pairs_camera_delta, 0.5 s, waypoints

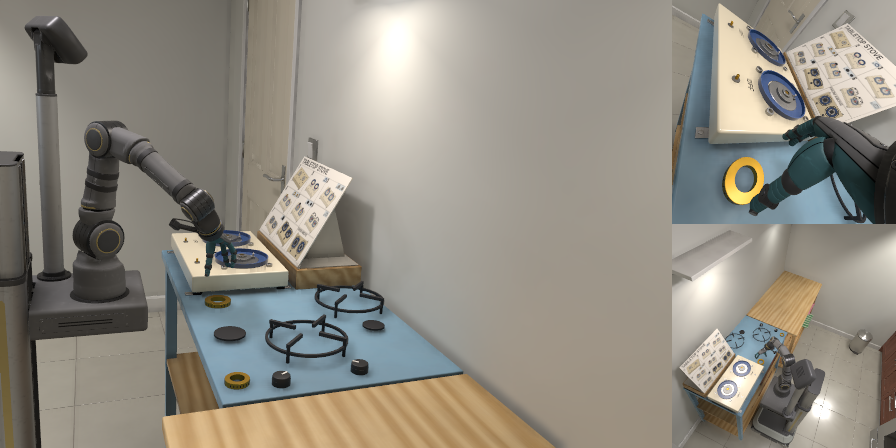R -306 114 1571, -7 97 25, 44 -19 88, 81, tips 12 -8 104, 18 86 105, 3 86 105. Base. Camera 605, 7 -97 -24

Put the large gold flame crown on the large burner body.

position x=-4 y=+59 z=+9 rotation rx=-1.0 ry=+1.2 rz=+0.4 thumb thumb_x=+0 thumb_y=+0 thumb_z=+0 index index_x=+0 index_y=+1 index_z=+0 middle middle_x=+0 middle_y=+1 middle_z=+0 | base forward=+0 left=+1 turn_left=+0.0
